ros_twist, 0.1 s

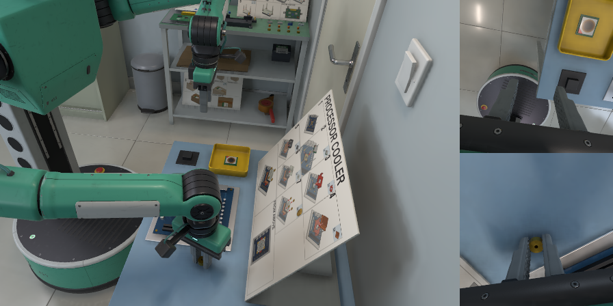R 726 -321 14, 1 0 -100, -99 13 -1, 16. L 552 72 139, 0 -1 -100, 25 -97 1, 48. Camera 909 -684 675, -26 71 -66, 93 37 4

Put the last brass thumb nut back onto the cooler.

right_twist: {linear: {x: -0.002, y: 0.003, z: 0.016}, angular: {x: 0.00, y: 0.00, z: 0.00}}
right_gripper: {position: 0.010}
left_twist: {linear: {x: 0.000, y: 0.000, z: 0.000}, angular: {x: 0.00, y: 0.00, z: 0.00}}
left_gripper: {position: 0.048}
